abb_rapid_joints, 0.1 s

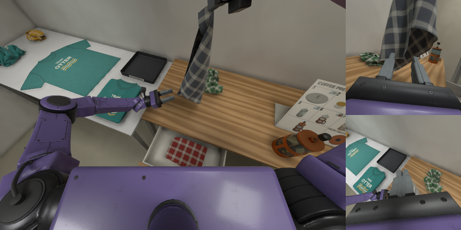R joints 142 48 76 108 73 73 25, 546 -113 1384, 77 28 -57, 35 -94 0, 2. L joints 79 35 56 84 73 -67 40, 525 8 998, 20 -96 21, -98 -20 -1, 40. Torso joints 824. Base. Head 0 62. Camera 115 0 1522, 47 0 -88, 0 -100 0
T_ROB_R: MoveAbsJ [141.9,47.6,76.0,107.5,73.4,72.9,24.9], vmax, fine, tool0;
T_ROB_R: g_MoveTo 2.4;
T_ROB_L: MoveAbsJ [78.7,35.4,56.5,84.0,72.6,-67.0,39.9], vmax, fine, tool0;
T_ROB_L: g_MoveTo 39.8;
Set_torso [824.3];
Set_base [0.0,0.0,0.0];
Set_head [0.1,62.0];

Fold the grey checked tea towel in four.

T_ROB_R: g_MoveTo 2.7;
T_ROB_L: MoveAbsJ [79.1,33.5,56.9,83.9,72.5,-65.8,39.8], vmax, fine, tool0;
Set_base [0.1,0.0,0.0];
